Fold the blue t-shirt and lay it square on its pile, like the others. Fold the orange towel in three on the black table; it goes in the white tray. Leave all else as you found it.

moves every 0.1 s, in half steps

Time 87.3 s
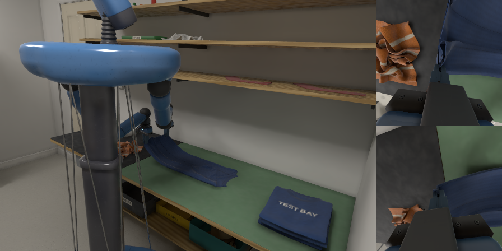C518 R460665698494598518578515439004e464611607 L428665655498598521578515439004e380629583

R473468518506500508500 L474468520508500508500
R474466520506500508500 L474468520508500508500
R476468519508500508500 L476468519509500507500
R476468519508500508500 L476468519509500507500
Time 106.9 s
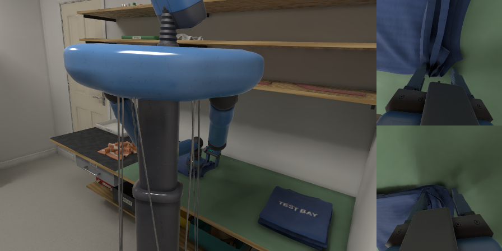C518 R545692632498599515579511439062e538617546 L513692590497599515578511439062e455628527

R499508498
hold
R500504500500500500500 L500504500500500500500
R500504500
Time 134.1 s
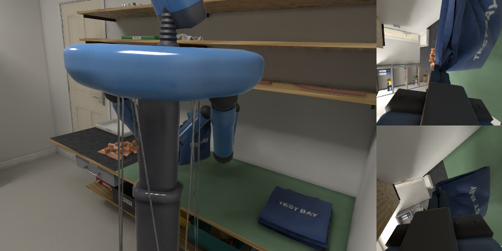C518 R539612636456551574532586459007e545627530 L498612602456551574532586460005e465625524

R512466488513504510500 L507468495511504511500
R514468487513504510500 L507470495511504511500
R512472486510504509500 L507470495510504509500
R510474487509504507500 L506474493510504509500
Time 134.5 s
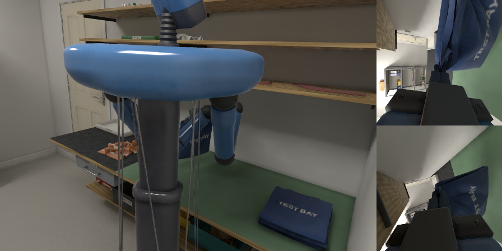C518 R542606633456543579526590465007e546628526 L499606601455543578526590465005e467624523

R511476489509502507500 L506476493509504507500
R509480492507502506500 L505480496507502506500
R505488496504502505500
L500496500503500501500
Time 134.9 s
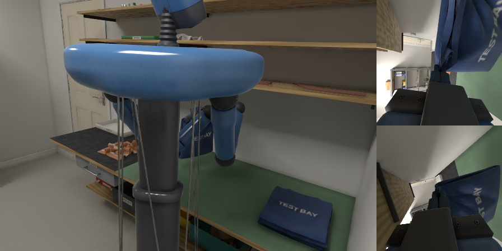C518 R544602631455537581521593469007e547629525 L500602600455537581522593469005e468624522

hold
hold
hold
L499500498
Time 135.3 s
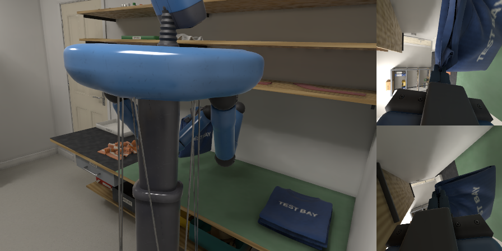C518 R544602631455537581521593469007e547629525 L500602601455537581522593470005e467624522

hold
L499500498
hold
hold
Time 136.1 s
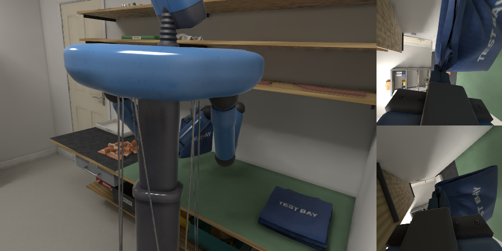C518 R544602631455537581521593469007e547629525 L500602600455537581522593470005e467624522

hold
hold
hold
hold
hold
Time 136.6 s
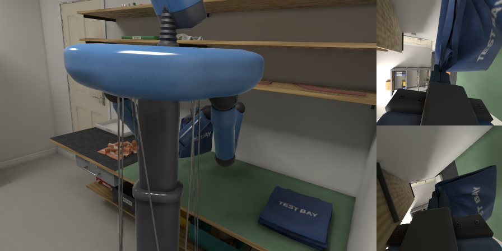C518 R544602631455537581521593469007e547629525 L500602600455537581522593470005e467624522

hold
hold
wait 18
B499500496
B498500489
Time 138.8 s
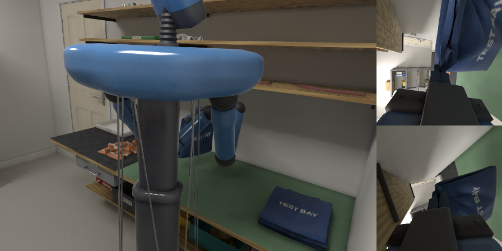C518 R545602631456537582521593469007e547629524 L501602600456537582521593470005e467624522

B496500480
B494500472
B493500465
B492500458
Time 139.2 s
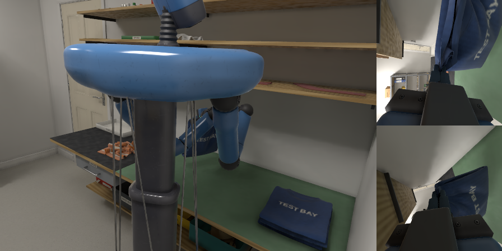C518 R559602621464537586518593467007e550629516 L513602595464537586519593468005e471624520

B490500451
B489501444
B488501439
B487501434
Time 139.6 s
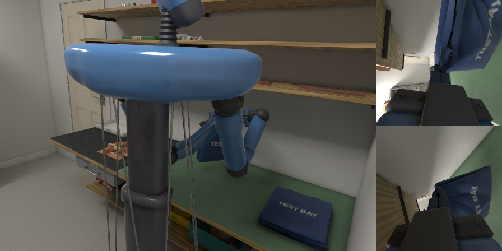C518 R583602599480537591512593465007e556629498 L533602581480537591512593465005e478624516

B485500430
B485500426
B485501423
B485501422
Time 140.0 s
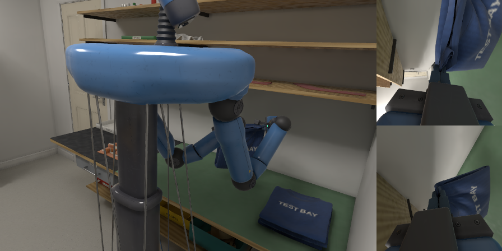C518 R608602564501537593503593463007e558629473 L555602558501537593504593463005e486624508

B484501420
B484501420
B484501420
B484501422
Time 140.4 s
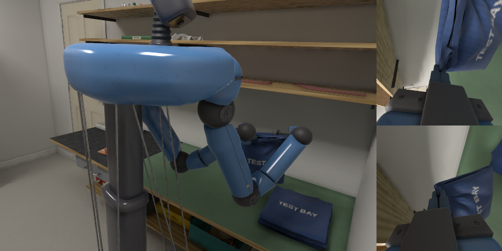C518 R623602527522537590495593463007e553629446 L570602533522537590496593463005e493624497

B485501424
B485501427
B486501431
B487500435
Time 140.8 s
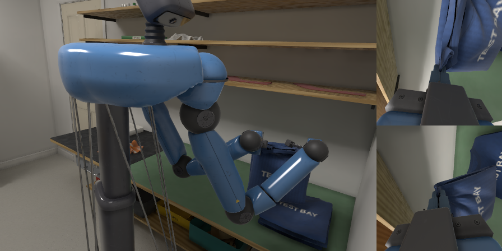C518 R630602481544537582486593466007e543629423 L580602500544537582487593466005e496624487

B488500440
B489500446
L499500503501502502500 B491501452
L499500503 B492500459
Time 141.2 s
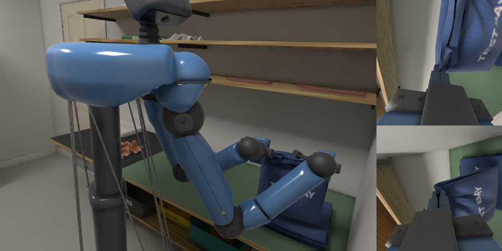C518 R628602454556537575481593468007e532629407 L582602481556537575481593468005e497625478

B493500466
B495500474
B497500482
B498500490
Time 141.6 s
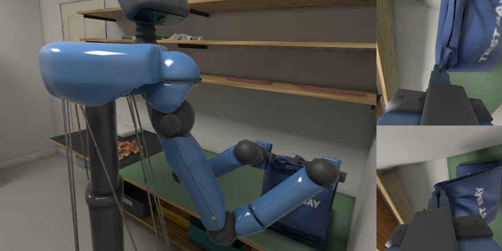C518 R625602438562537569479593470007e526629400 L582602469562537569478593470005e497625474

hold
hold
hold
hold
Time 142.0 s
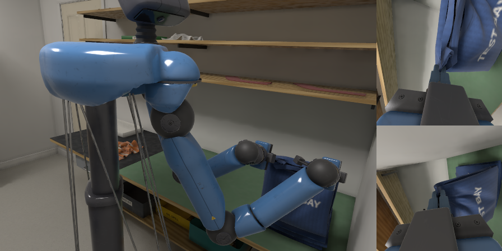C518 R625602438562537569478593470007e526629400 L582602469562537569478593470005e497625474

hold
hold
hold
hold
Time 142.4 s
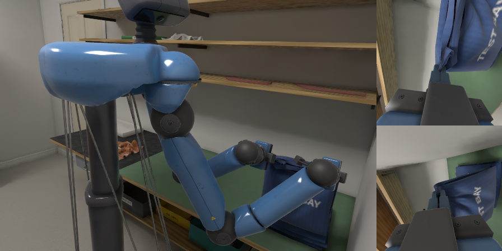C518 R625602438562537569478593470007e526629400 L582602469562537569478593470005e496625474

hold
hold
hold
hold
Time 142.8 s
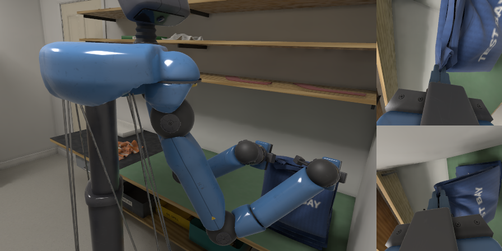C518 R625602438562537569478593470007e526629400 L582602469562537569478593470005e496625474

hold
hold
hold
hold
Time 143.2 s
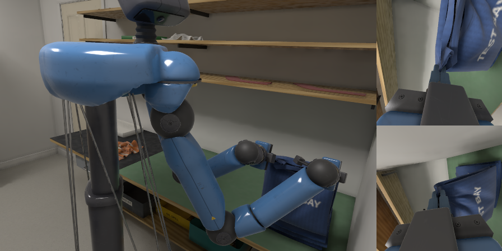C518 R625602438562537569478593470007e526629400 L582602469562537569478593470005e496625474

hold
hold
hold
hold
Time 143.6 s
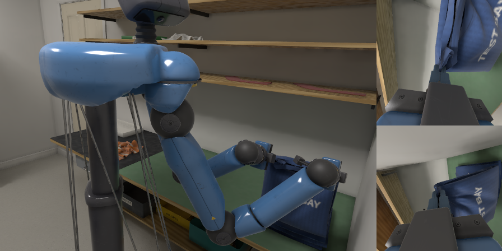C518 R625602438562537569478593470007e526629400 L582602469562537569478593470005e496625474

R499508503498500501500 L498508501498500501500
R499518503497500503500 L499518503497500503500
R500522504497500503500 L500522504497498503500
R501524506495500504500 L500522504494498502500
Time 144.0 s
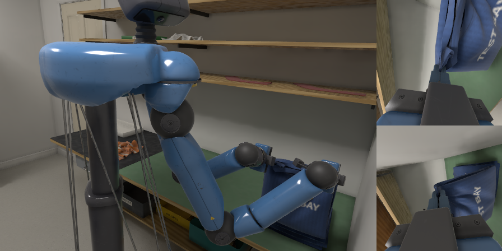C518 R625606439561540568477592468007e525629400 L582606469561539569477592468005e496625475

R499524509495498504500 L500524504495498504500
R499524509495498504500 L501526506495498504500
R502526510495500504500 L501528508493500505500
R505528511493500505500 L502528510493500505500
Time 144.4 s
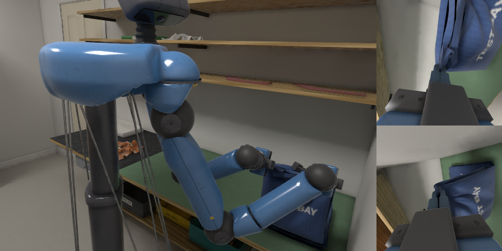C518 R626612441559544567474589464007e524630401 L582612471559545567474589463005e495626477

R505526513492500506500 L505524511493498505500
R507524512492500506500 L505524511492498506500
R509522516492500506500 L508522514490500507500
R512520517490500507500 L512520517490500507500
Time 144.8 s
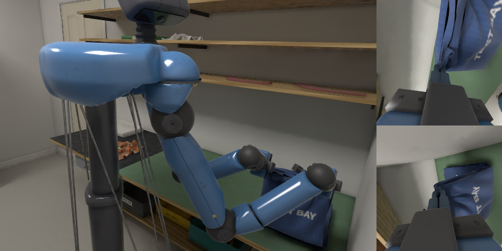C518 R628618444557551564471586457007e526629403 L584618474557551564471586457005e496627479

R512520519490500507500 L513520521490500507500
R513518521492500508500 L514520522490500507500
R515516524492500508500 L514518522492500506500
R516518523490500507500 L516516523492502508500
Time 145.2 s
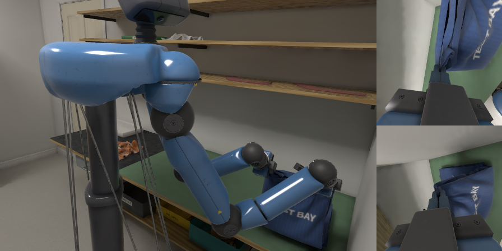C518 R631622449554559561466581452007e530627406 L587622479554559561467581451005e498627482

R516518523490500507500 L516518523491502508500
R516516523490500507500 L516518523490500507500
R514516522490500507500 L516516523490500507500
R514518522490500507500 L514516522490500507500
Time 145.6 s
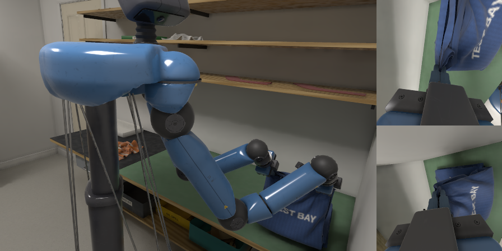C518 R635626454550566556463575445007e534624409 L591626484551566556462575445005e500627485

R514518522492500506500 L514518522492500506500
R515518520493502505500 L514518522493500505500
R515518520493502505500 L513518521493500505500
R513516521493500505500 L513518521492500506500
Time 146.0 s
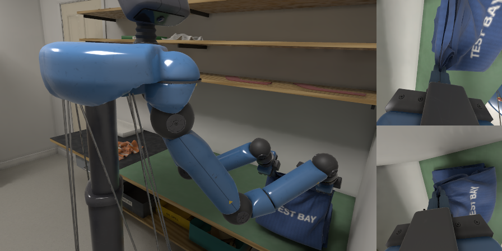C518 R638630458548570552460571442007e538621412 L594630489548570552460571442005e502627488

R513518521492500506500 L513518521492500506500
R514518522492500506500 L515518520493500505500
R513518521493500505500 L516518522493500503500
R515516520493500505500 L513518521493500503500
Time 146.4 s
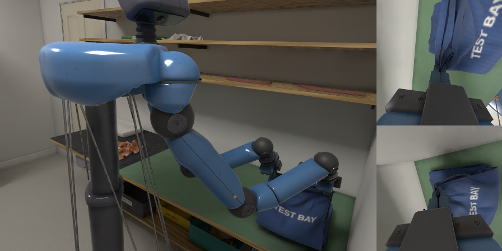C518 R641635464545576548457565438007e542618416 L598635494545575548458565437005e504626490

R513516521493500505500 L511518521492500506500
R513516521493500503500 L513516521492500506500
R513518521491500504500 L513518521493500505500
R513516521492500506500 L513518521493500505500
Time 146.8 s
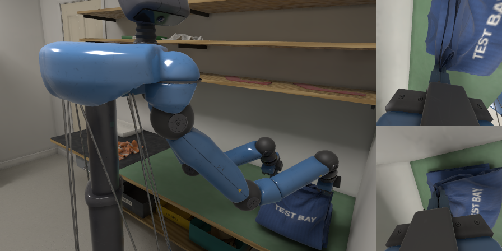C518 R645639469542580543455560434007e546614420 L601639499542580544455560434005e506625493

R512516519493500505500 L512516519493502505500
R512514517495500504500 L512514517493502505500
R511512515495500504500 L511512515494500502500
R508512514494500502500 L509512516494500502500
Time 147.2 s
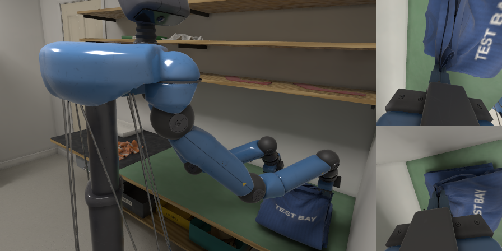C518 R647642472539583540453555431007e550609423 L604642502540583540453556432005e508625495

R507510512494502502500 L507510512495500504500
R507508510495502504500 L507508510495500504500
R505504507 L503506507
hold
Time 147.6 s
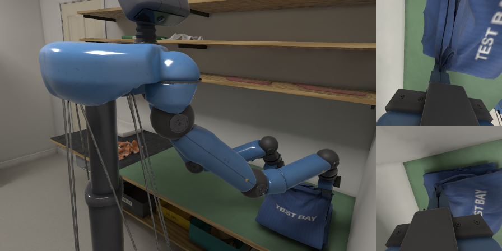C518 R649644474538585537451553430007e552606425 L605644505538584537452553430005e509624497

hold
R497498499
hold
hold
L500498500
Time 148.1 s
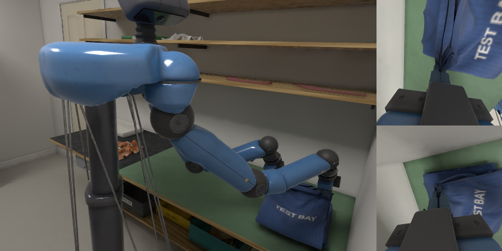C518 R649644474538584537451553430007e552606425 L605644504538584538452553430005e509624497

R499498498 L501498497
hold
hold
hold
hold
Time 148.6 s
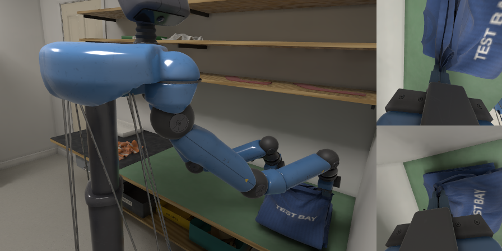C518 R649644474538584537451553430007e552606425 L605644504538584537452553430005e509624497

hold
R500500500
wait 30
R497498497 L497500497 B501500501
R494498492 L496500495 B502499502
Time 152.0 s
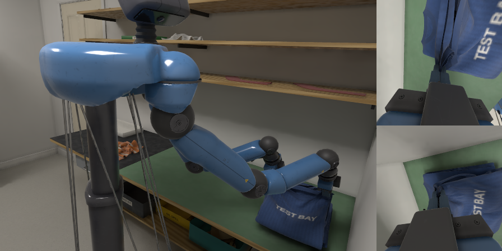C518 R648644474538584538452553430007e552606425 L605644504538584538452553430005e509624497

R495500487500502500500 L496500491500502500500 B503498504
R493502483 L497500488 B504497507
R491500480500504500500 L494500485500504500500 B506497508
R490500476498504501500 L491500484 B507497509
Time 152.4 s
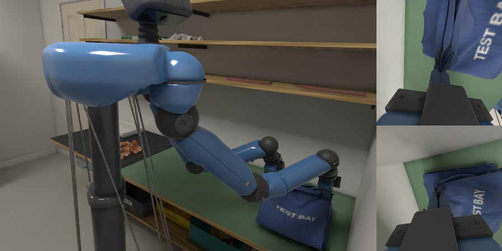C518 R648644473538584538452553430007e552609424 L605644503539584538452553430005e510624496

R487500475498504501500 L492500482498504501500 B507496511
R485498474500506500500 L491500480498506501500 B508496513
R482500468500506500500 L488498477500506500500 B509495514
R483500466500506500500 L487498475500506500500 B510495515
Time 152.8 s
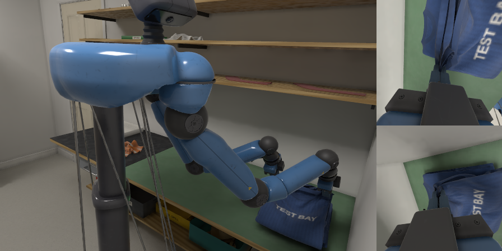C518 R648644474539584537452553430007e553614424 L605644504539584537452553430005e510625496

R482500462500506500500 L488500472500506500500 B511494516
R480500458498508501500 L487500471500508500500 B512494517
R478500459498508501500 L487500469500508500500 B512494518
R478500457500508500500 L486500467498508501500 B513494519
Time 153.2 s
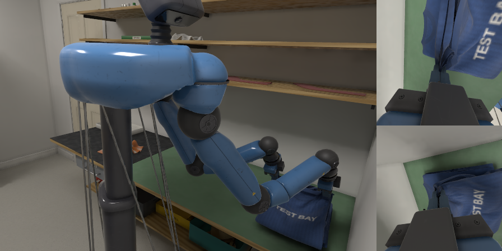C518 R648644473539584537452553430007e555619423 L605644504539584537452553430005e510627496

R475500456501508502500 L484500468498508501500 B513493520
R476500454501508502500 L484500468500508500500 B514493520
R475500452498508501500 L482500464500508500500 B514493521
R474500450498508501500 L482498464500508500500 B515492521
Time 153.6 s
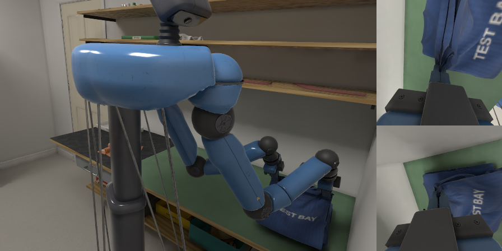C518 R648644473538584537452553430007e557624423 L604644504539584537452553430005e511628496

R475500452500508500500 L485500465500508500500 B514492521
R475500452500508500500 L485500465501508502500 B514493521
R473500451498510501500 L482498464499510503500 B515493522
R473498453498510501500 L482498464498510501500 B515492522
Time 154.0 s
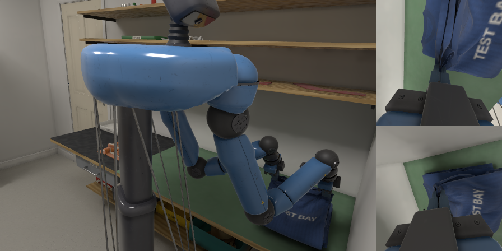C518 R648644473539584537452553430007e559629422 L605644504538585537451553430005e512629495

R476500454500508500500 L483502466500508500500 B514493521
R476500454500508500500 L483500466500508500500 B514493520
R476500454500508500500 L483498466500508500500 B514493520
R477500456498508501500 L486500467500508500500 B513493520
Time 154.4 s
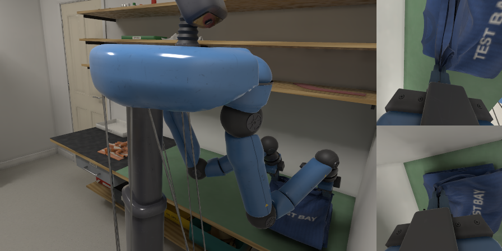C518 R648644473539584538452553430007e561632422 L605644504539584538452553430005e512631495

R478500457498508501500 L487500469498506501500 B513494519
R478498459500508500500 L485500469498506501500 B512494518
R480500463501506502500 L486500471500508500500 B511494517
R481500465498506501500 L486498473500508500500 B510494516
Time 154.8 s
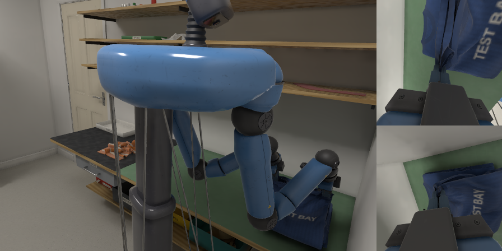C518 R648644474538584538452553430007e563635422 L604644504539584537452553430005e512632495

R481498467500506500500 L487498475500506500500 B510495514
R482500468500506500500 L491500478500504500500 B509495513
R486500471 L491500480500504500500 B508496512
R488498477498504501500 L491500484498504501500 B507496511
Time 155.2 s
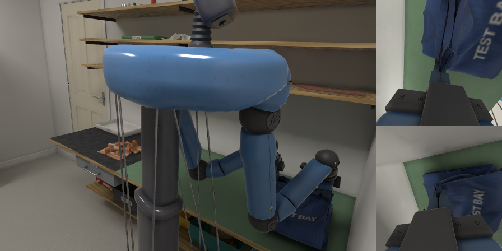C518 R648644473539584538452553430007e563636422 L605644503539584538452553430005e513632496

R490500481 L492500486498504501500 B507497509
R490500482500504500500 L495498487 B505497507
R492500486 L495498489500502500500 B504498506
R494498492500502500500 L497498493 B503499505
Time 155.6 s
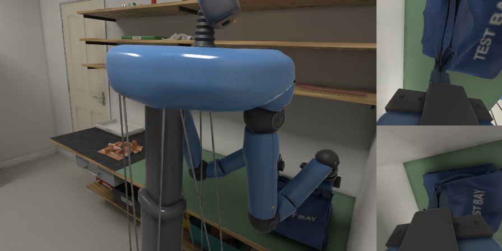C518 R648644474538584537452553430007e564636423 L605644504538585537452553430005e513633496

R496498495 L496500495500502500500 B502499503
L497500499
R499500498
hold
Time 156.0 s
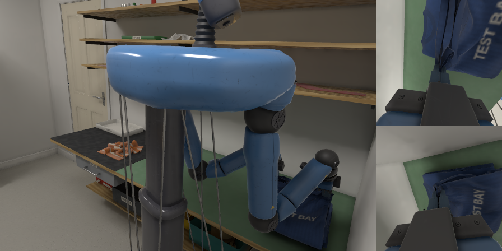C518 R648644474538584537452553430007e564637423 L605644504538584537452553430005e513633496

hold
hold
hold
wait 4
R502502506498500501500 L502504506498500501500
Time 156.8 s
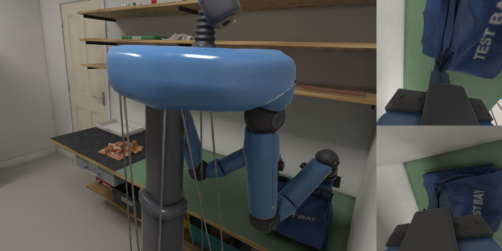C518 R648644474538584537452553430007e564637423 L605644504538584537452553430005e513633496

R507508510496500502500 L507508510496500502500
R509510511495500504500 L510510513495500504500
R510510513495500504500 L511510515495500504500
R511512515495500504500 L511512515495500504500
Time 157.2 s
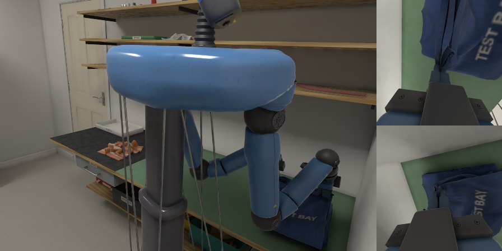C518 R650646476537586535451550429007e567636425 L606646506537586535451550429005e515632497

R512514517495500504500 L510512518494500502500
R512512517493500503500 L512514517493500503500
R512512519493500503500 L512514519493500505500
R512516519493500505500 L512514519493500505500
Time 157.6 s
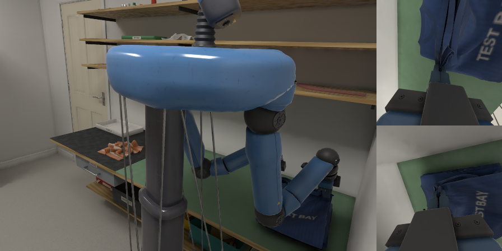C518 R653649480534589531450545426007e571635428 L609649510534589531449545426005e517632499

R514516518493500505500 L512516519493500505500
R512516519493500505500 L512516517493500505500
R512514517495500504500 L512516517495500504500
R512514517495500504500 L512516519495500504500
